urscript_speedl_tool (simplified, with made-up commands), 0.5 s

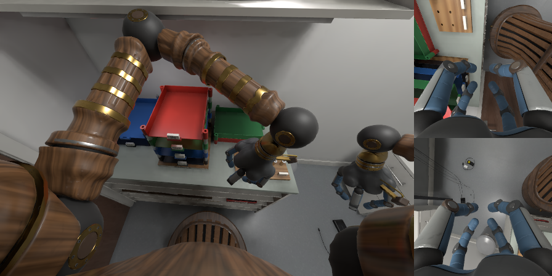R 577 576 120, 27 87 -42, -60 49 63, 38, tips 0 -29 179, 29 0 179, 0 29 179, -29 0 179. L 117 487 202, -19 98 9, 68 19 -71, 48, tips 0 33 179, 34 0 179, 0 -34 179, -34 0 179. Base. Head 5 54. Camera 768, 0 81 59, 100 0 0

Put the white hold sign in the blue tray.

right: speedl(in_tool([0.000, -0.001, 0.001, 0.00, 0.00, 0.00]), a=5)
right: rq_move(205)
right: set_thumb([0.000, 0.000, 0.000])
right: set_index([0.000, 0.000, 0.000])
right: set_middle([0.000, 0.000, 0.000])
right: set_ring([0.000, 0.000, 0.000])
left: speedl(in_tool([0.130, 0.099, 0.164, 0.16, 0.08, -0.07]), a=5)
left: rq_move(193)
left: set_thumb([0.000, 0.000, 0.000])
left: set_index([0.000, 0.000, 0.000])
left: set_middle([0.000, 0.000, 0.000])
left: set_ring([0.000, 0.000, 0.000])
set_base([0.000, 0.000, 0.000])
set_head([0.00, 0.00])
